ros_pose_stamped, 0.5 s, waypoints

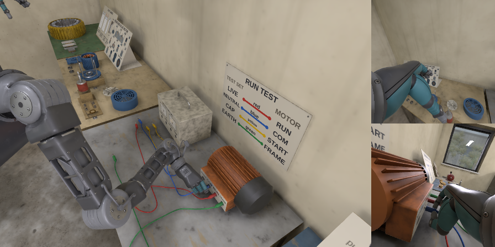R 220 -635 36, 0 -51 -86, -69 -62 37, 0, tips 16 37 105, 19 59 108, 7 45 63, -10 43 55. L 572 319 560, 20 -47 -86, -98 -2 -22, 96, tips 15 12 123, 21 -106 124, 4 -106 125, -13 -107 122. Base. Camera -310 -702 840, 73 20 -65, 26 -96 0
right_pose: {position: {x: 0.2204, y: -0.6349, z: 0.0355}, orientation: {x: 0.894, y: -0.362, z: 0.098, w: 0.246}}
right_gripper: {position: 0.0000}
right_thumb: {thumb_x: 0.0158, thumb_y: 0.0373, thumb_z: 0.1050}
right_index: {index_x: 0.0185, index_y: 0.0588, index_z: 0.1079}
right_middle: {middle_x: 0.0066, middle_y: 0.0454, middle_z: 0.0627}
right_ring: {ring_x: -0.0103, ring_y: 0.0430, ring_z: 0.0554}
left_pose: {position: {x: 0.5717, y: 0.3188, z: 0.5599}, orientation: {x: 0.668, y: -0.695, z: 0.247, w: 0.095}}
left_gripper: {position: 0.0960}
left_thumb: {thumb_x: 0.0150, thumb_y: 0.0120, thumb_z: 0.1231}
left_index: {index_x: 0.0211, index_y: -0.1056, index_z: 0.1242}
left_middle: {middle_x: 0.0040, middle_y: -0.1062, middle_z: 0.1253}
left_ring: {ring_x: -0.0126, ring_y: -0.1069, ring_z: 0.1215}
base: {forward: 0.0000, left: 0.0000, turn_left: 0.000}

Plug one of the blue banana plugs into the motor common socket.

right_pose: {position: {x: 0.2258, y: -0.6397, z: 0.0375}, orientation: {x: 0.895, y: -0.353, z: 0.107, w: 0.251}}
right_gripper: {position: 0.0004}
right_thumb: {thumb_x: 0.0212, thumb_y: 0.0565, thumb_z: 0.0931}
right_index: {index_x: 0.0224, index_y: 0.0389, index_z: 0.0940}
right_middle: {middle_x: 0.0066, middle_y: 0.0455, middle_z: 0.0627}
right_ring: {ring_x: -0.0103, ring_y: 0.0421, ring_z: 0.0560}
left_pose: {position: {x: 0.5737, y: 0.3174, z: 0.5606}, orientation: {x: 0.668, y: -0.695, z: 0.249, w: 0.095}}
base: {forward: 0.0001, left: 0.0001, turn_left: 0.000}
